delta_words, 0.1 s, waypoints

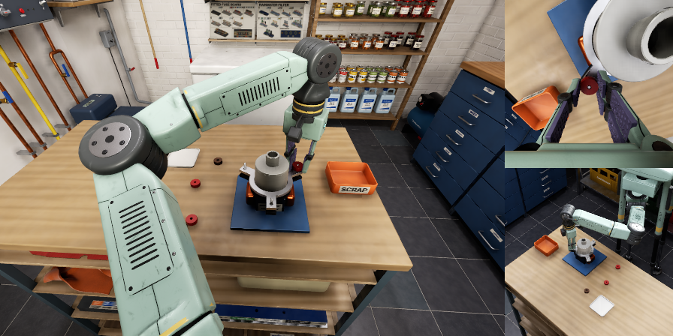R 116 366 448, 0 100 0, -89 0 46, 25. Base. Camera 474, 0 65 76, 100 0 0

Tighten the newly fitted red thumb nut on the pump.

R right 1 up 1 away 1 cw 12 close 9 B501500500
